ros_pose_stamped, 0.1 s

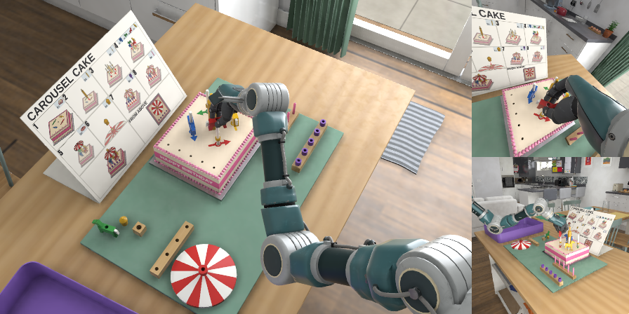R 91 -781 185, 34 -13 -93, -27 -96 4, 9, tips 16 35 124, 24 60 125, 6 59 125, -10 43 56, -22 42 51. Base. Camera 428 -89 1143, -28 -49 -82, -87 49 0
pose: {position: {x: 0.0905, y: -0.7814, z: 0.1852}, orientation: {x: 0.975, y: -0.129, z: 0.178, w: 0.044}}
gripper: {position: 0.0092}
thumb: {thumb_x: 0.0158, thumb_y: 0.0348, thumb_z: 0.1242}
index: {index_x: 0.0239, index_y: 0.0596, index_z: 0.1254}
middle: {middle_x: 0.0065, middle_y: 0.0585, middle_z: 0.1251}
ring: {ring_x: -0.0104, ring_y: 0.0429, ring_z: 0.0560}
little: {little_x: -0.0221, little_y: 0.0422, little_z: 0.0508}
base: {forward: 0.0000, left: 0.0000, turn_left: 0.000}

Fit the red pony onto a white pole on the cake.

pose: {position: {x: 0.0905, y: -0.7812, z: 0.1828}, orientation: {x: 0.975, y: -0.129, z: 0.178, w: 0.043}}
gripper: {position: 0.0000}
thumb: {thumb_x: 0.0158, thumb_y: 0.0478, thumb_z: 0.1202}
index: {index_x: 0.0229, index_y: 0.0539, index_z: 0.1235}
middle: {middle_x: 0.0062, middle_y: 0.0512, middle_z: 0.1224}
ring: {ring_x: -0.0105, ring_y: 0.0431, ring_z: 0.0560}
little: {little_x: -0.0214, little_y: 0.0413, little_z: 0.0513}
base: {forward: -0.0002, left: -0.0001, turn_left: 0.000}
